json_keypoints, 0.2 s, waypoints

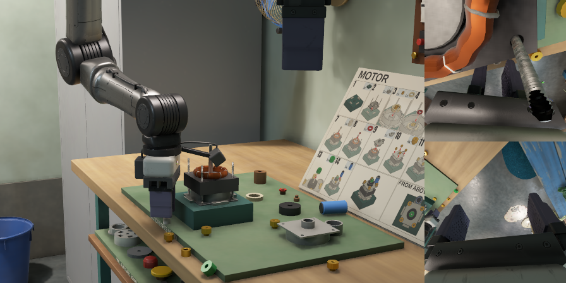R 419 -300 361, 0 0 -100, 0 -100 0, 94. L 189 148 41, 0 0 -100, 1 -100 0, 26. Base. Camera 400 -1014 418, -10 97 -21, 99 10 0
{"right": {"points": [419.4, -299.9, 480.7, 419.5, -242.9, 360.7, 419.4, -356.9, 360.7]}, "left": {"points": [189.2, 148.0, 161.4, 189.3, 125.4, 41.4, 188.7, 171.0, 41.4]}, "base": [0.0, 0.0, 0.000]}

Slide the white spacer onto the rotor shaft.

{"right": {"points": [419.4, -300.0, 480.7, 419.5, -243.0, 360.7, 419.5, -357.0, 360.7]}, "left": {"points": [189.3, 146.9, 152.9, 189.5, 124.4, 32.9, 188.8, 169.9, 33.0]}}
